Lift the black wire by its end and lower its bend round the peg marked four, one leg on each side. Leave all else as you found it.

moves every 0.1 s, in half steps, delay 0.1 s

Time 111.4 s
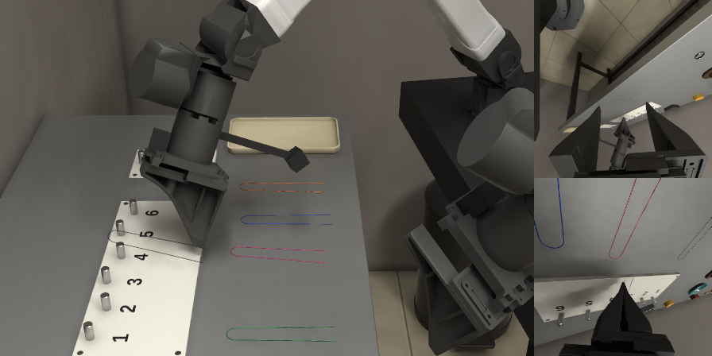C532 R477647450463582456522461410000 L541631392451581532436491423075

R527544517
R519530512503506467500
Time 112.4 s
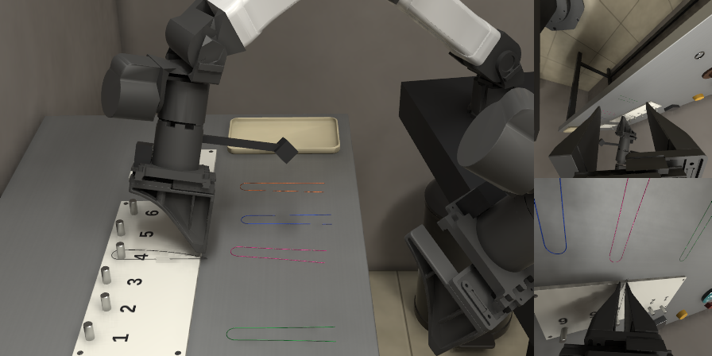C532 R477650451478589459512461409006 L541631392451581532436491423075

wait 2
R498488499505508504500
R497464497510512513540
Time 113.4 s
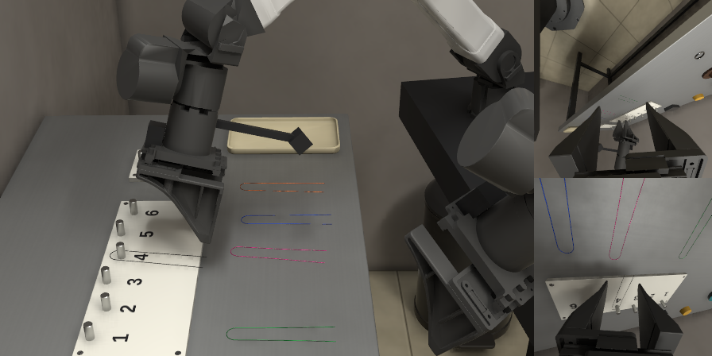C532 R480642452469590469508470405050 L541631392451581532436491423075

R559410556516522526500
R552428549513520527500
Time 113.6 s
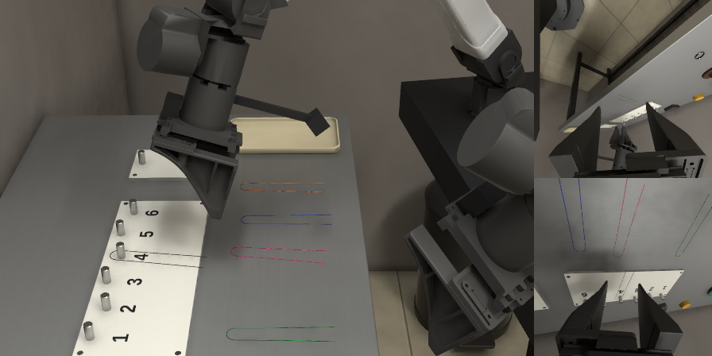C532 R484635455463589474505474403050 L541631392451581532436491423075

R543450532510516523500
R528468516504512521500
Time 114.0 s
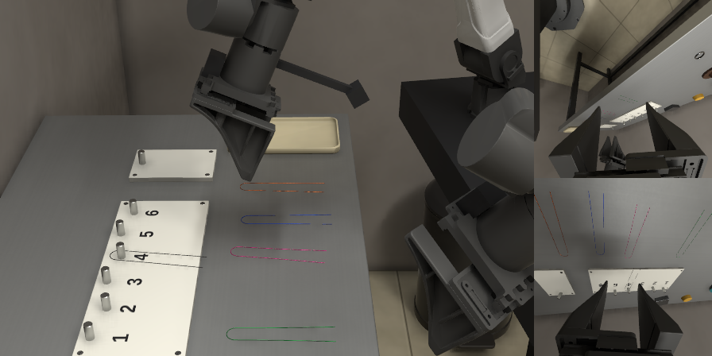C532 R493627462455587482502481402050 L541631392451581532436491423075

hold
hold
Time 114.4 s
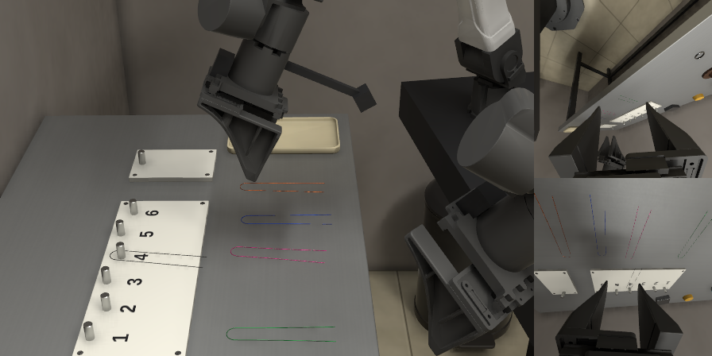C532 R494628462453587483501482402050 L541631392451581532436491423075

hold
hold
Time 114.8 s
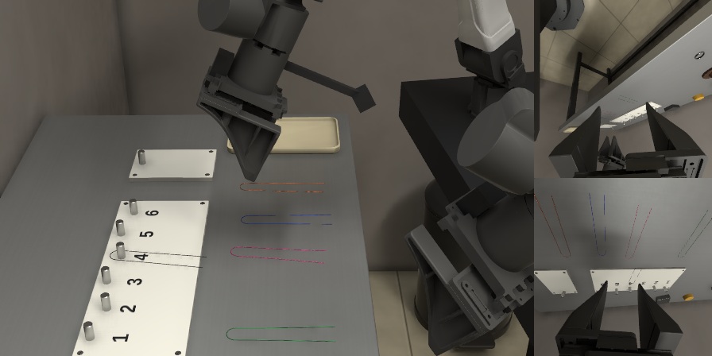C532 R493627462452586484501482402050 L541631392451581532436491423075

hold
hold
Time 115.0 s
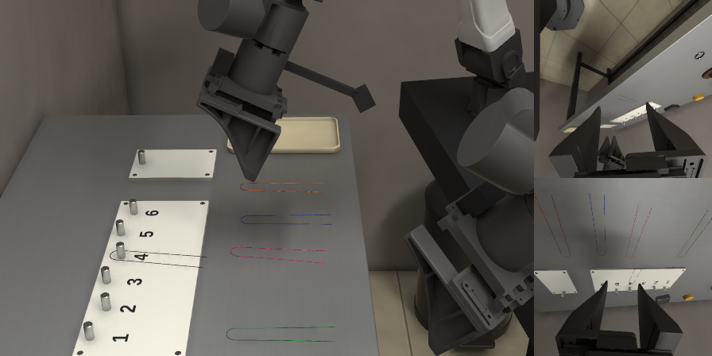C532 R493627462452586484501482402050 L541631392451581532436491423075

hold
hold
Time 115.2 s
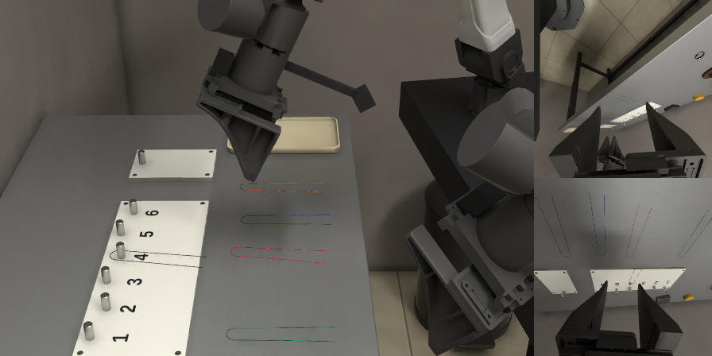C532 R493627462452586484501482402050 L541631392451581532436491423075

done
